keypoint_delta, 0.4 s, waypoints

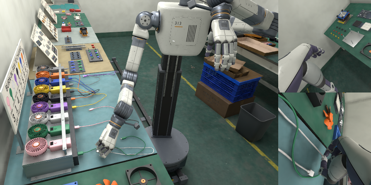R -143 764 669, -60 80 -3, 5 0 -100, 4, tips 18 33 106, 18 60 108, 6 45 62, -10 43 56, -22 42 51. L 276 293 691, 0 100 0, -4 0 100, 96, tips 15 12 123, 21 -106 124, 4 -106 125, -13 -107 122, -28 -104 102. Base. Camera 791, 3 54 84, 100 -5 0

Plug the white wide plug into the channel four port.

R503494538502499505499499514t500505497i501493496m500499501r500499500l500500500 L500500500 B500500500
